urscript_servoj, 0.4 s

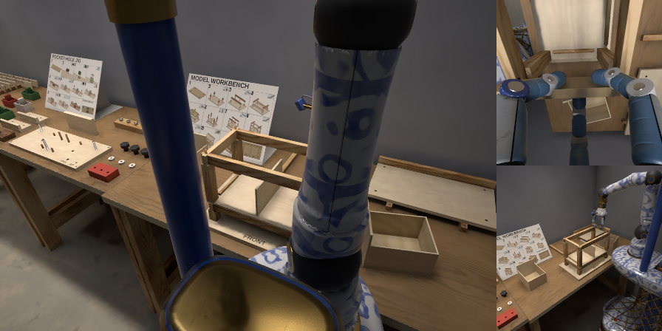R joints -36 -4 -23 121 3 62 44, 373 87 270, 0 8 -100, 84 -54 -4, 27, tips 0 -27 147, 24 11 147, -9 5 146. Torso joints 579. Base. Camera -278 -77 697, 71 43 -56, 49 -87 -5
servoj([-0.6217, -0.0623, -0.3929, 2.1066, 0.0576, 1.0801, 0.7733])
rq_move(207)
set_thumb([0.000, -0.027, 0.147])
set_index([0.024, 0.011, 0.147])
set_middle([-0.009, 0.005, 0.146])
set_torso([0.579])
set_base([0.000, 0.000, 0.0000])

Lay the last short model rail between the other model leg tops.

servoj([-0.6210, -0.0586, -0.3925, 2.1168, 0.0598, 1.0658, 0.7711])
rq_move(233)
set_thumb([0.000, -0.026, 0.147])
set_index([0.022, 0.013, 0.146])
set_middle([-0.002, 0.001, 0.142])
